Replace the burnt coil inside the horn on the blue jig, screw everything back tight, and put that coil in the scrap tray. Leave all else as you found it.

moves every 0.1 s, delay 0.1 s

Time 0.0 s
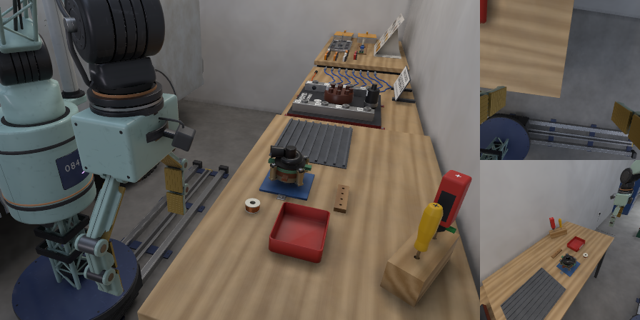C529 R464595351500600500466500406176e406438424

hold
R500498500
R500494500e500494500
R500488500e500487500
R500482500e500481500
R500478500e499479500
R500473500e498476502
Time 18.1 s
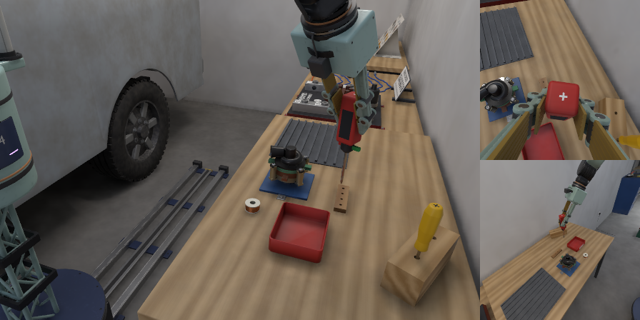C529 R557567423540585533567498426041e441410421

R458493534
R461494532
R465495529
R475496521
R484497514
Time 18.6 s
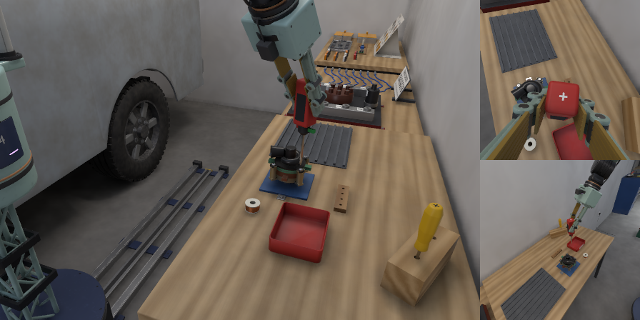C529 R536564439539586533567498426041e432398429

R494499507
hold
hold
R501499500500500500500
R500499500
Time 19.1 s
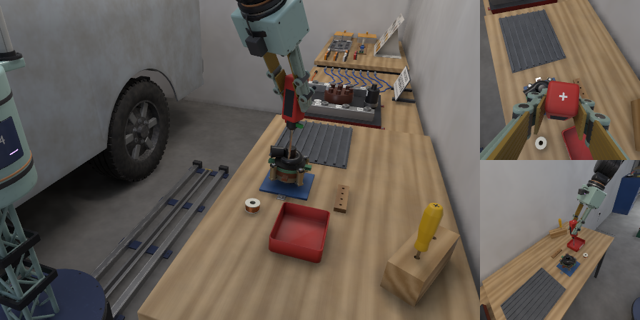C529 R534564442538586535568500427041e431398430

hold
R503499504
R508499509
R517500517
R523500523
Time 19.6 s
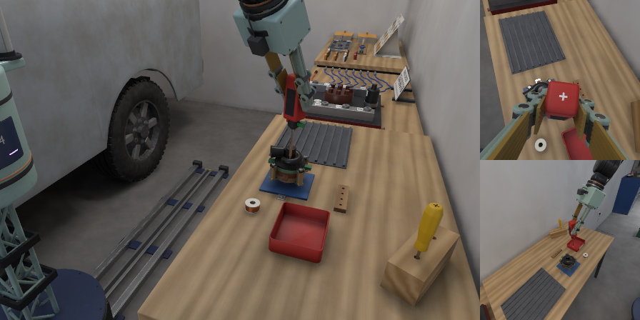C529 R536564444538586534568500426041e433399432

R523502522
R517507517500501498500
R509518509
R503527503
R500525500
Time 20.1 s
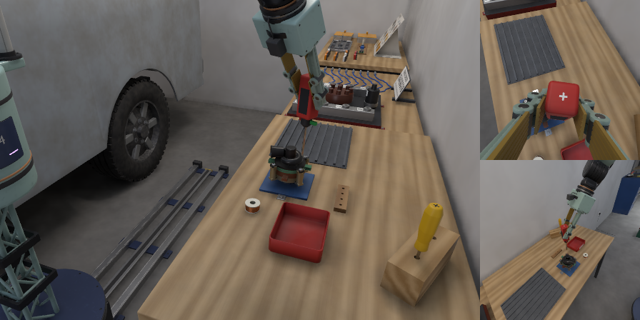C529 R545569453538586534567499426041e440406436

R499518499500500500500
R499508499
hold
hold
hold
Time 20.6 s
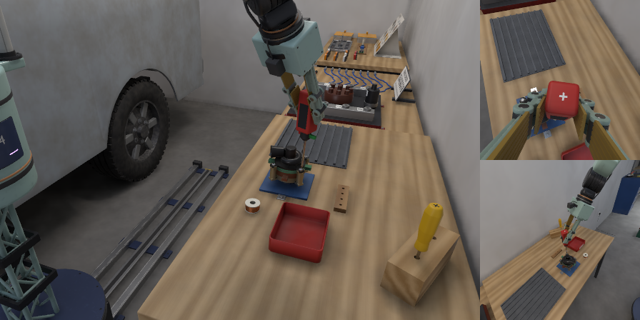C529 R545576453538586534568499426041e443409436

R498502500
R497505500
R498507500
R499507500
hold
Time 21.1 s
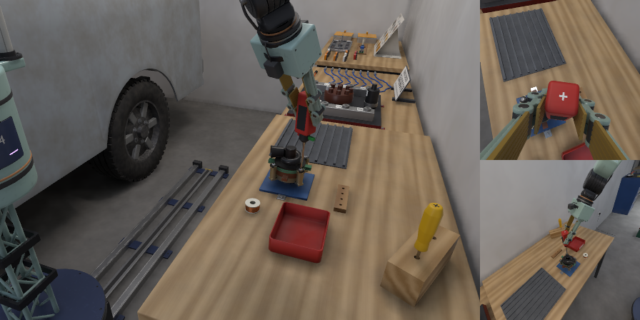C529 R544577453539586534567499426041e443409436

hold
hold
hold
hold
hold
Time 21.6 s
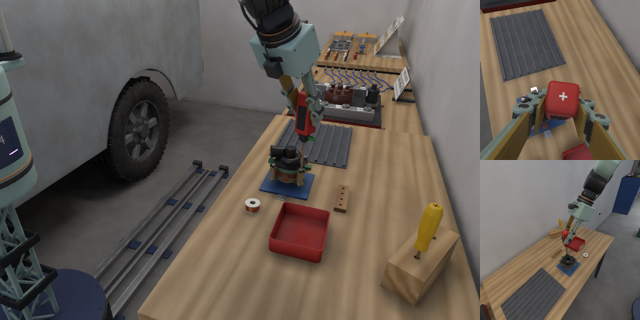C529 R544577453539585534567499426041e443409436

hold
hold
hold
hold
hold
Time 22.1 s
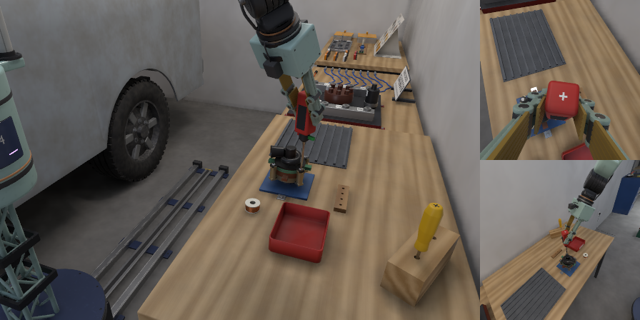C529 R544577453539585534567499426041e443409436

hold
hold
hold
hold
R499508501
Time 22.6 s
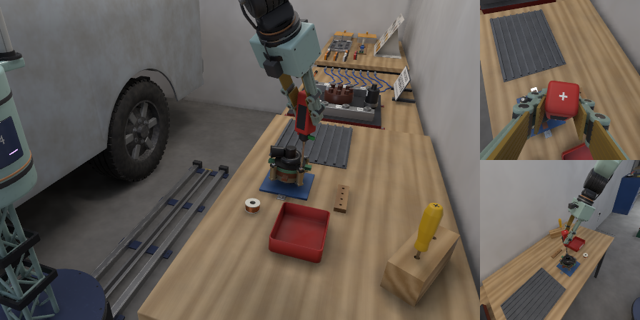C529 R544577452539585534567499426041e443409436

hold
R500508500
R500508500
hold
hold
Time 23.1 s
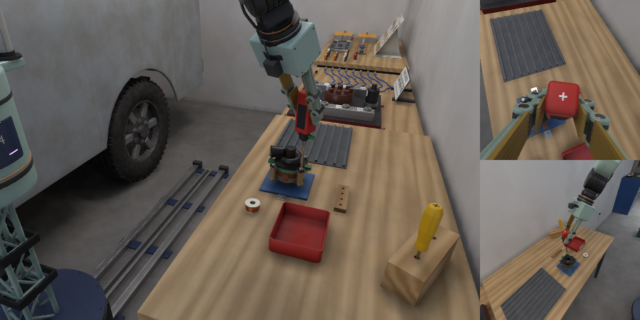C529 R544576452539586534567499426041e443409436

hold
hold
R500507500
hold
R500506500
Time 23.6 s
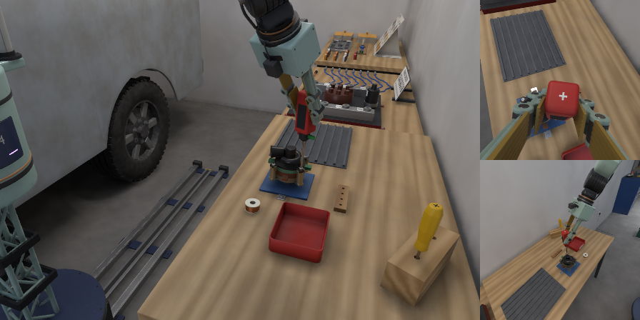C529 R544577453539585534567499426041e443409436

hold
hold
hold
hold
hold
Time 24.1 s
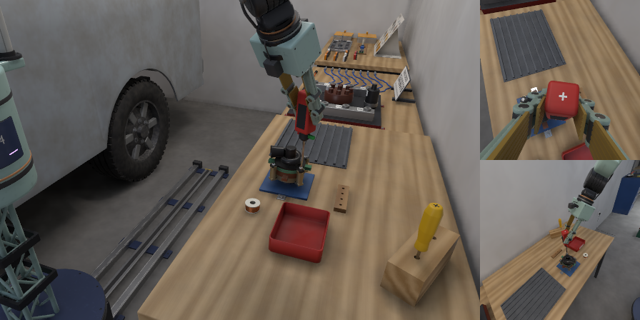C529 R544576452539586534567499426041e443409436

hold
hold
hold
hold
hold
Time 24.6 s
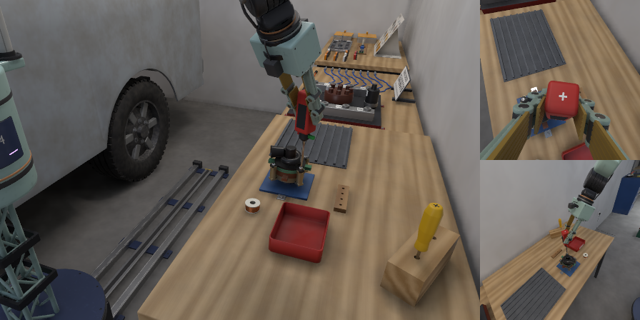C529 R544576452539586534567499426041e443409436

R499506500
hold
R500504500
R501500500
R501492500
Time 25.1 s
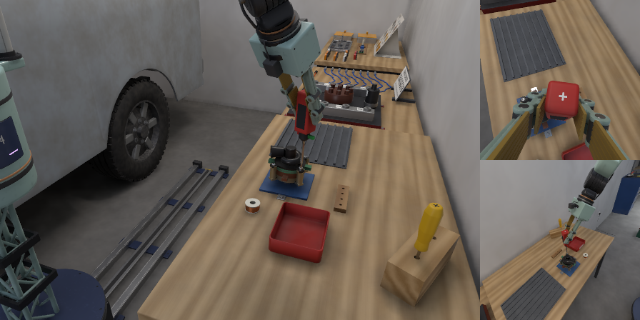C529 R544576452539586534567499426041e443409436

R500479500
R497469500
R492470502
R484478506
R472488510
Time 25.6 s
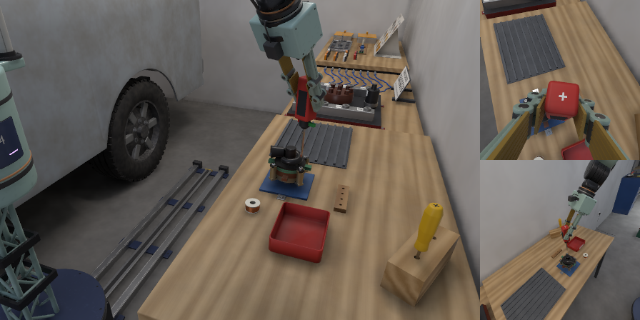C529 R542566453539586533567499426041e435400438

R463496513
R466505512501499501500
R474513510
R486523505
R494528502
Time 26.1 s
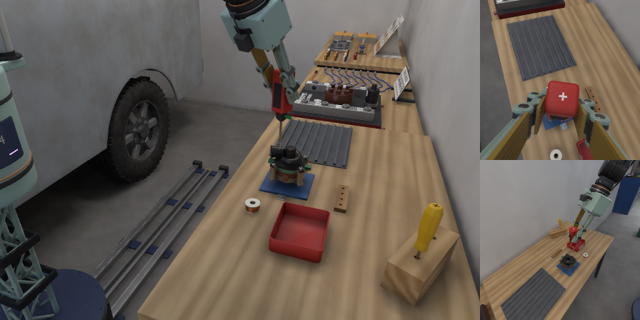C529 R527567459539586534568499426041e432396440

R499525500
R499516500
R499505500
hold
hold
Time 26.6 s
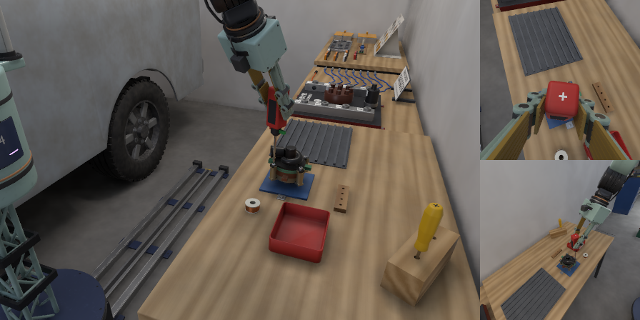C529 R526576459538586535568500427041e436401439

hold
hold
R500500500
hold
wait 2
R500503499
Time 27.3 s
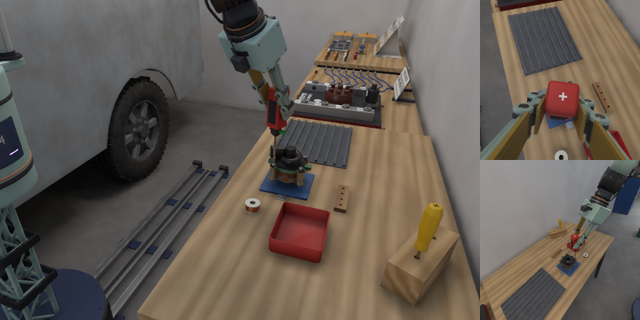C529 R526576459538586535568500427041e436401439

R500506499
R500507500
R499507500
hold
hold
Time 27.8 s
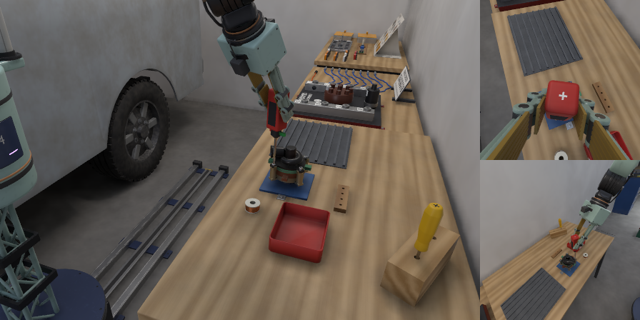C529 R526578459539585535568500426041e437402438

hold
hold
hold
hold
hold
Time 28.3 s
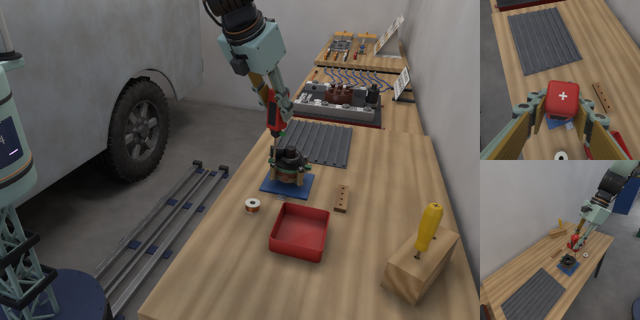C529 R526577459538585535568500427041e437402438

hold
hold
hold
hold
hold
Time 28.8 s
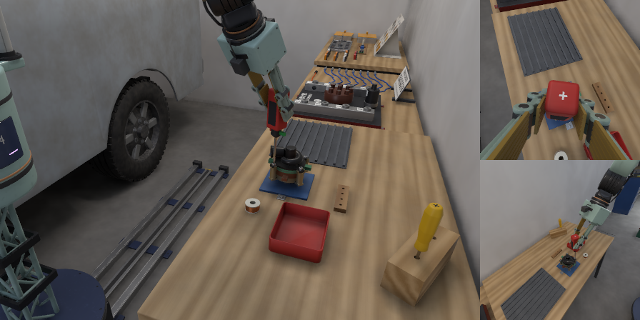C529 R526577459539585535568500426041e437402438

hold
hold
hold
hold
R499507501
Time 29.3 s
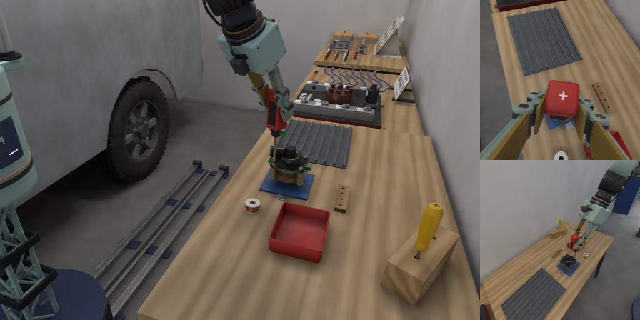C529 R526577459539585535568500426041e437402438

hold
hold
R500507500
hold
R500507500
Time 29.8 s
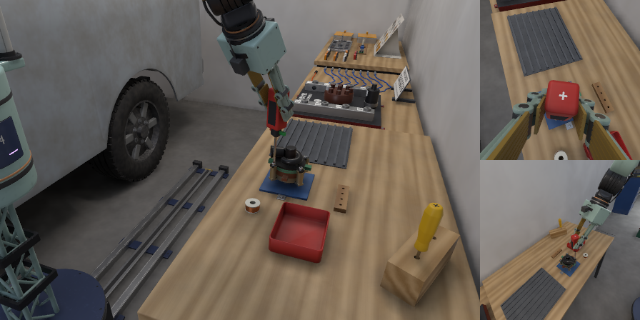C529 R526577459538585535568500427041e437402438

hold
R499507501
R499507501
hold
R500507500
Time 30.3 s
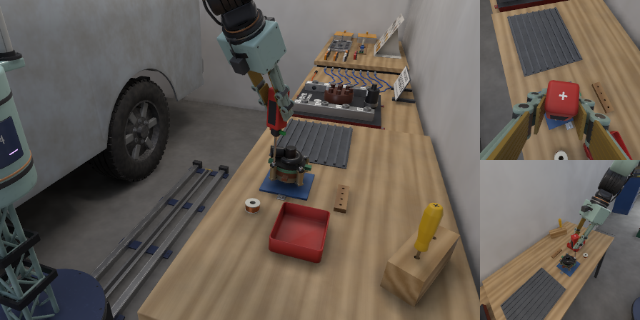C529 R526577459539585535568500426041e437402438

hold
hold
hold
R500507501
hold
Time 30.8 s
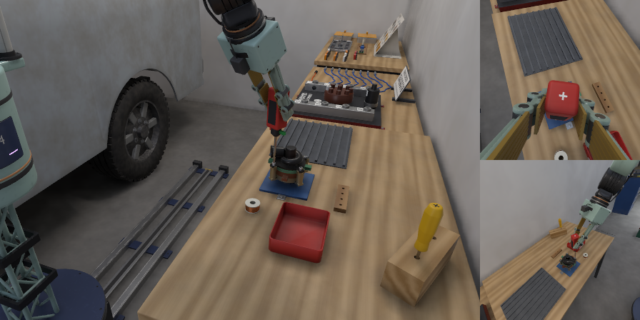C529 R526577459538585535568500427041e437402438

hold
hold
hold
hold
hold
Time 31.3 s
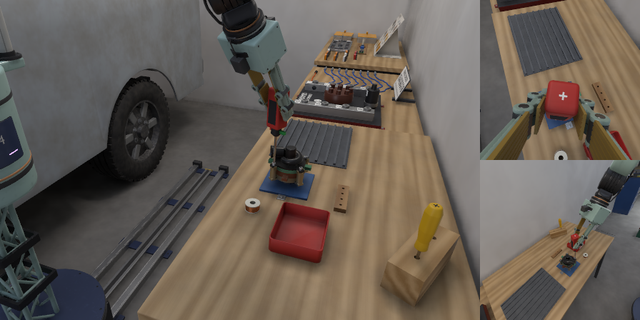C529 R526577459538586535568500427041e437401439

R499500500
R499492500
R500477501
R500465504
R504469513
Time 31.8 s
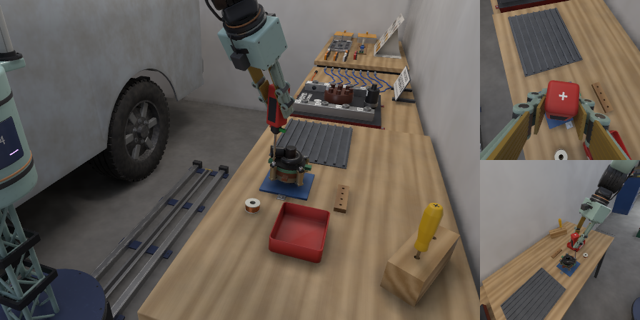C529 R526571459538586535568500426041e432396440

R509482524
R514493535
R514500540
R510512531
R507524517
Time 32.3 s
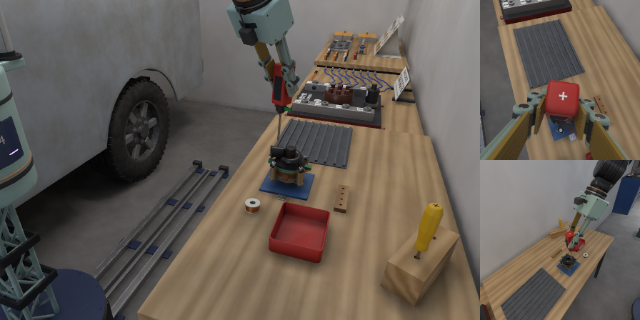C529 R532565474537587534568500427041e433396451

R503530506
R500529501
R499522499
R499514499
R498507499
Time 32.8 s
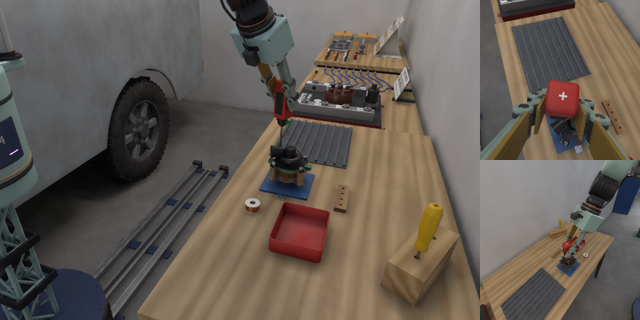C529 R533578477539585535568499427041e441404451

hold
hold
hold
hold
hold
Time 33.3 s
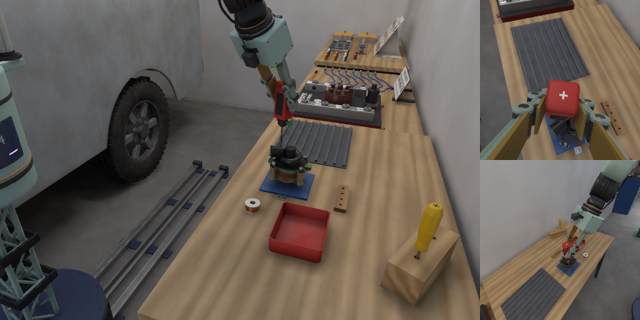C529 R533578477539585535568499427041e440404451

hold
hold
hold
hold
hold
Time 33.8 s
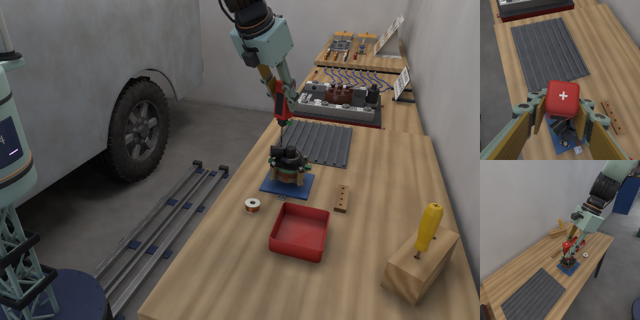C529 R533577477539585535568499427041e440404451

hold
hold
hold
hold
R499508500
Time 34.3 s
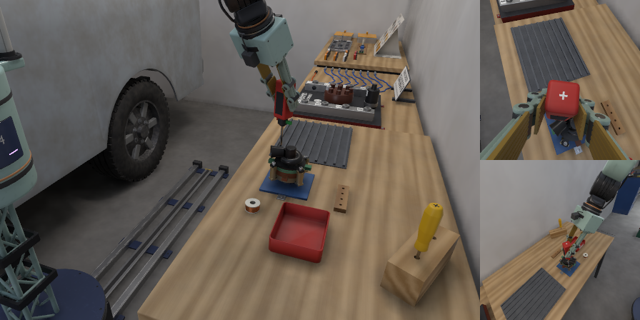C529 R533577477539585535568499427041e440404451

hold
hold
hold
hold
hold
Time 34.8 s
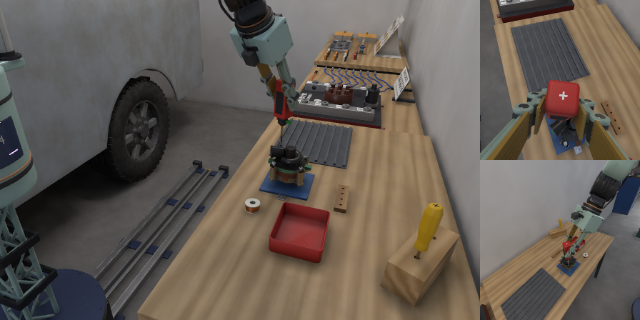C529 R533577477539585535568499427041e440403451

R499509500
hold
R499509500
hold
R499508500
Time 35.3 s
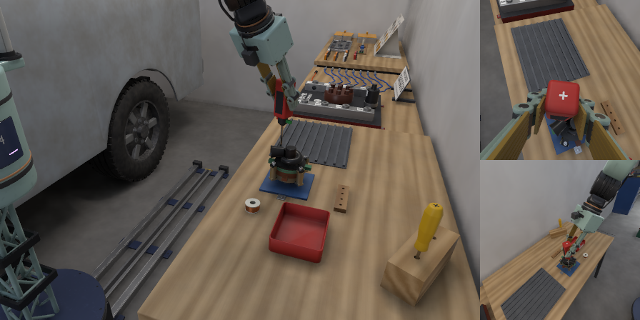C529 R533577477539585535568499427041e440403451

hold
hold
hold
hold
hold
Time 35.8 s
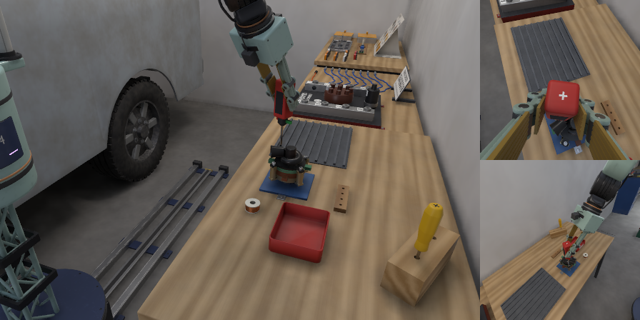C529 R533577477539585535568499427041e440403451

hold
hold
hold
hold
R500506499
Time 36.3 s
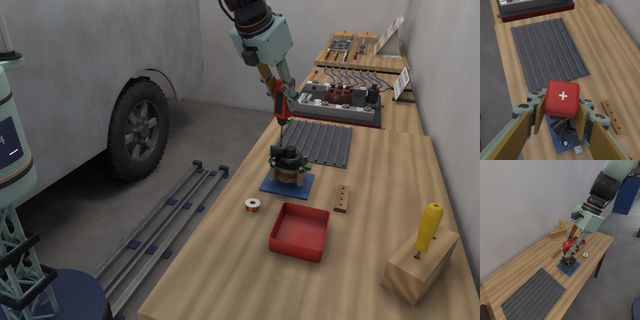C529 R533577477539585535568499427041e440403451

hold
R499502500
R499496500
R500483499
R501467499
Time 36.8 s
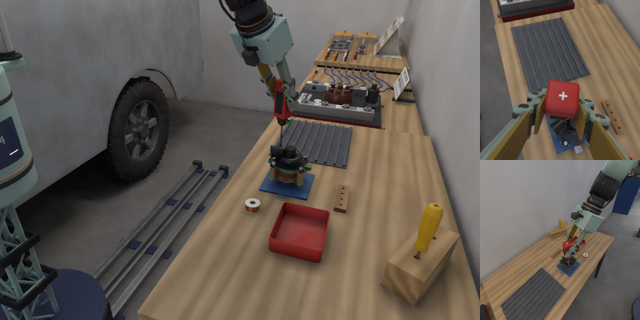C529 R533577477538586535568500427041e440403451

R508466496
R519477493500500500500
R532491489
R540497486
R535507487
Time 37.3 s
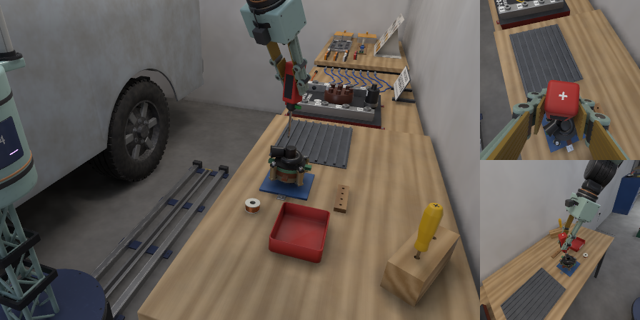C529 R542565474536587535568501427041e438401449

R524520492
R512528497
R503529499
R499525500
R498518500
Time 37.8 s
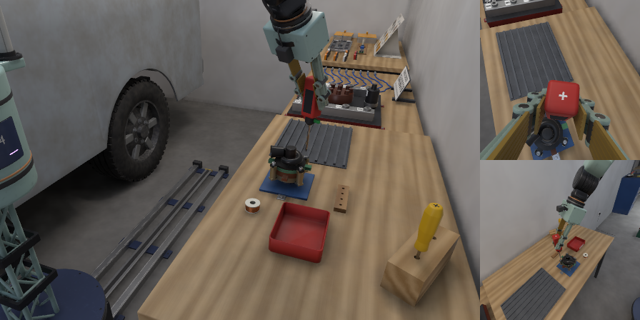C529 R551576470538586535568500427041e447412447

R498509500
R498508499
hold
hold
hold
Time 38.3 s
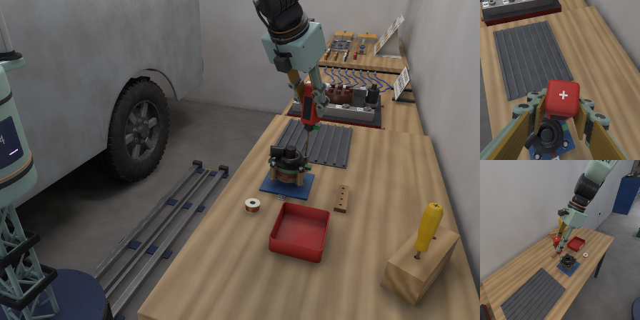C529 R551578470539585536568500426041e447412446

hold
hold
hold
hold
R499507500
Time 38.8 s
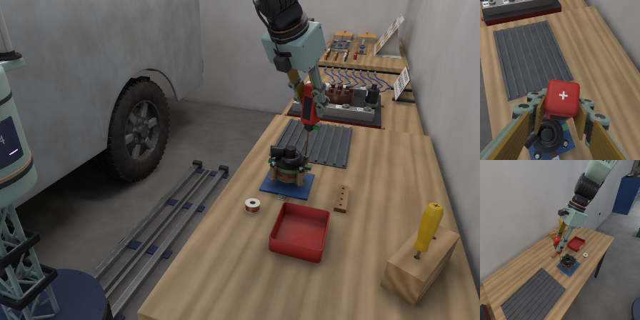C529 R551578470539585536568500426041e447412446

hold
hold
hold
hold
R499507500
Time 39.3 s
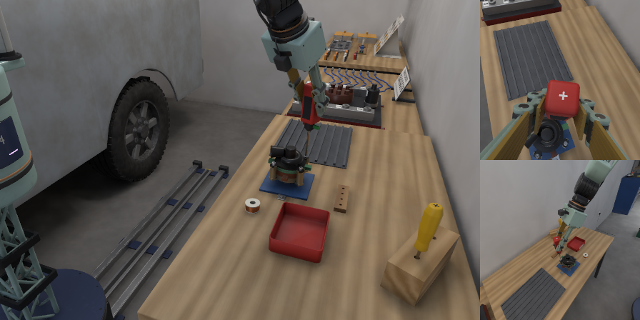C529 R551578470539585535568500426041e447412446

hold
hold
hold
hold
hold
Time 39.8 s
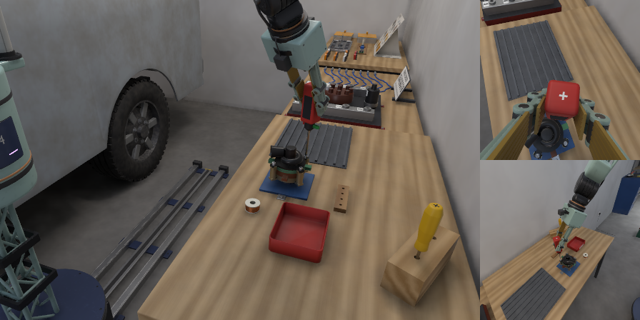C529 R551577470538585535568500426041e447412446

R499507500
hold
hold
hold
hold
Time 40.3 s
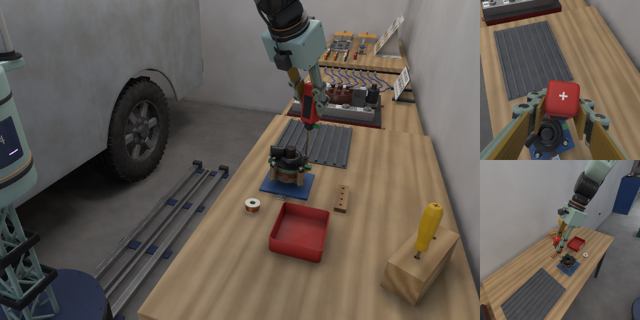C529 R551577470538585535568500426041e447412446

hold
R499508501
hold
R499508501
hold
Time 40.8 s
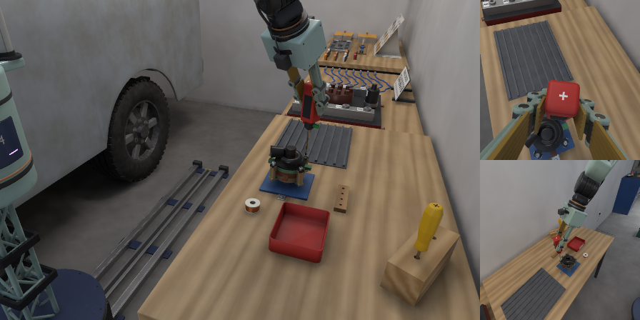C529 R551577470538585535568500426041e447411447

R499507500
hold
hold
hold
hold
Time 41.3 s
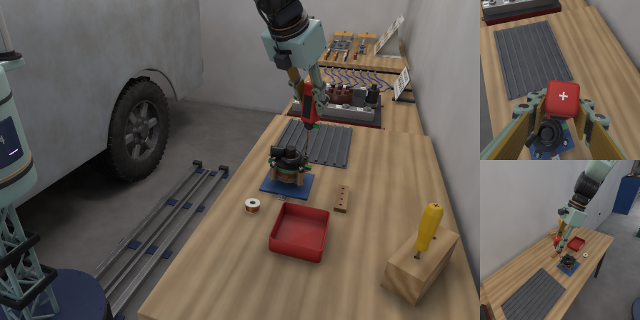C529 R551577470538585535568500426041e447411447

hold
hold
hold
R499501500
R499494500
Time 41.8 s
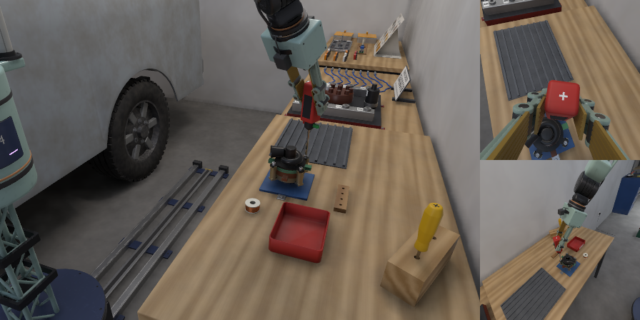C529 R551577470538585535568500426041e446411447

R499479500
R500466499
R504467493
R510478485
R518490473
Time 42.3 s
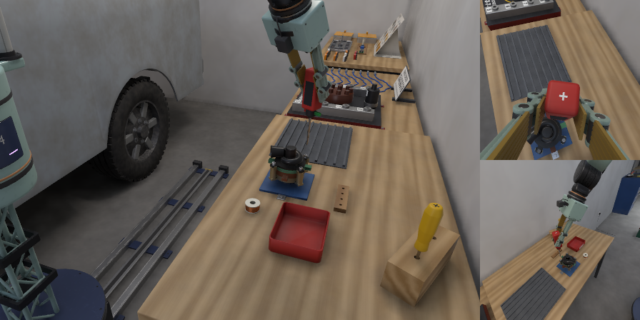C529 R552565469538586534568499426041e441405446

R524496463
R528501457
R530502455
R529502455
R529502455
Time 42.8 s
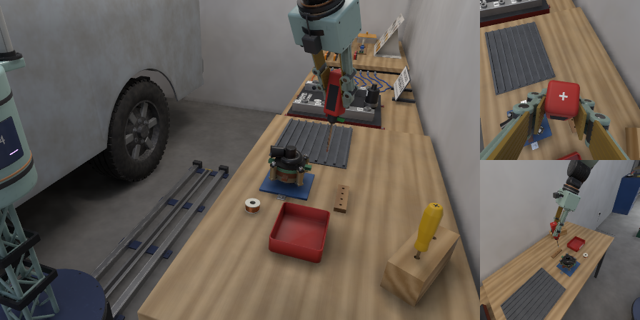C529 R565565448536586535568501427041e448415432

R530502455
R530502455
R530502456
R529503456
R529503456
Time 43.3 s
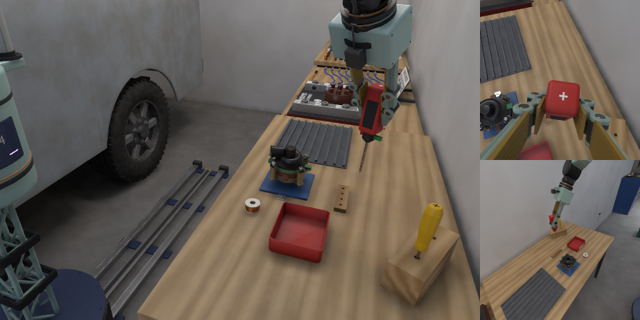C529 R580566424536586535568502427041e455430419

R530503456
R530502456
R530502455
R530502456
R529504458
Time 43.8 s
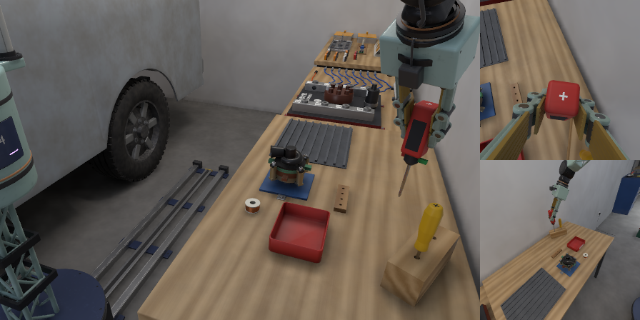C529 R595568400535587535568501427041e462453406

R524507465
R519510474
R511512486
R505512495499501498500
R501507500
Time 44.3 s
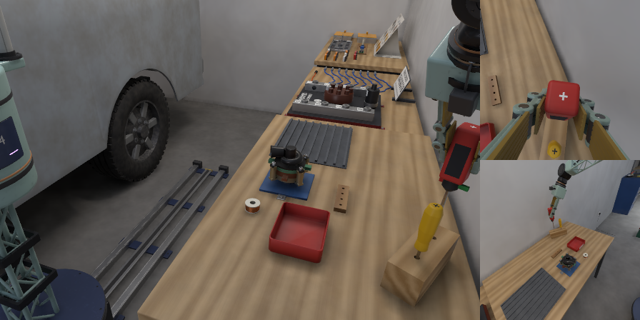C529 R604573386537586535568501427041e466472399

hold
hold
hold
hold
hold
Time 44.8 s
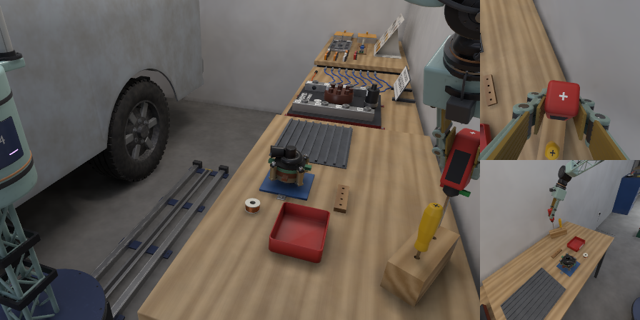C529 R604574386538586534568499426041e466471399

R501505500
R502511501
R502517501
R501517501
R500518500
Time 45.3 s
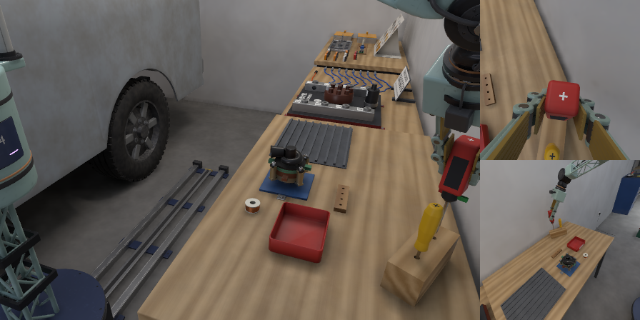C529 R605578386537586534568500427041e467474399

R500522500
R500528500
R500531500
R500525500
R500517500
